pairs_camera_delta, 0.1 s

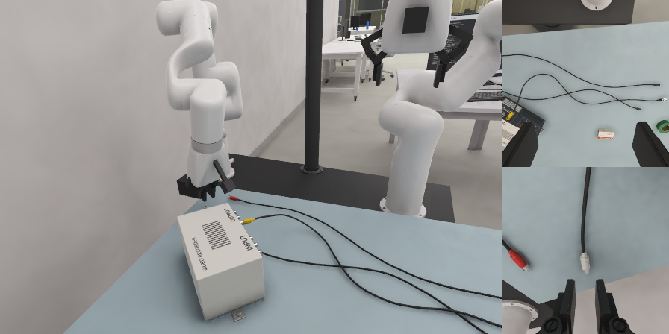R -121 64 813, -9 79 61, -76 34 -55, 20. L 289 -163 548, 7 89 44, 88 15 -44, 89. Camera 1283, -7 -89 -44

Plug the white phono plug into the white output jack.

R: position x=+2 y=+23 z=+13 rotation rx=+0.0 ry=-3.8 rz=-1.4 grip=+6 | L: position x=+0 y=+0 z=+0
